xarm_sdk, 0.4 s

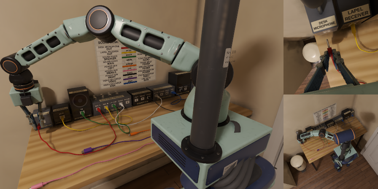R 474 528 74, 16 0 -99, 0 -100 0, 14. Base. Camera -275 387 437, 83 -43 -36, -47 -88 -2
arm.set_servo_cartesian([474.1, 528.2, 73.5, 179.9, -9.4, 0.0])
arm.set_gripper_position(85)
base.move(0.0, 0.0, 0.0)

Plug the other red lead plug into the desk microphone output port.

arm.set_servo_cartesian([489.0, 524.5, 59.6, 180.1, -9.6, 0.0])
arm.set_gripper_position(0)
base.move(0.1, 0.1, 0.0)
